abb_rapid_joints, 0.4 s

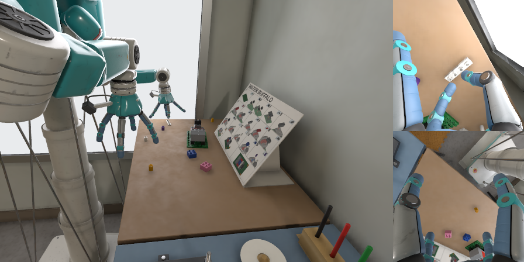R joints 46 53 -71 134 59 -89 -3, 272 -201 203, 0 1 -100, 0 100 1, 126, tips 0 -73 123, 72 0 123, 0 72 123, -72 0 123. L joints -4 17 1 101 15 -90 -73, 339 382 47, 11 2 -99, -28 96 -1, 16, tips 0 15 123, 92 0 112, 0 -15 123, -94 0 111. Torso joints 617. Base. Camera 410 -724 478, 7 90 -42, 100 -5 6
T_ROB_R: MoveAbsJ [45.9,53.5,-70.9,134.3,58.6,-88.6,-2.6], vmax, fine, tool0;
T_ROB_R: g_MoveTo 126.1;
T_ROB_R: Set_thumb [0.0,-72.6,123.2];
T_ROB_R: Set_index [72.4,0.0,123.3];
T_ROB_R: Set_middle [0.0,72.4,123.3];
T_ROB_R: Set_ring [-72.4,0.0,123.3];
T_ROB_L: MoveAbsJ [-4.0,16.7,1.1,100.5,15.5,-90.2,-73.2], vmax, fine, tool0;
T_ROB_L: g_MoveTo 16.2;
T_ROB_L: Set_thumb [0.0,15.0,123.3];
T_ROB_L: Set_index [92.1,0.0,112.1];
T_ROB_L: Set_middle [0.0,-14.6,123.2];
T_ROB_L: Set_ring [-93.5,0.0,111.0];
Set_torso [616.7];
Set_base [0.0,0.0,0.0];

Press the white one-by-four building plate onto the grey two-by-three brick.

T_ROB_L: MoveAbsJ [-3.6,16.6,0.7,98.5,15.2,-88.5,-73.4], vmax, fine, tool0;
T_ROB_L: g_MoveTo 16.6;
T_ROB_L: Set_index [96.0,0.0,108.2];
T_ROB_L: Set_middle [0.0,-15.0,123.4];
T_ROB_L: Set_ring [-96.5,0.0,108.0];
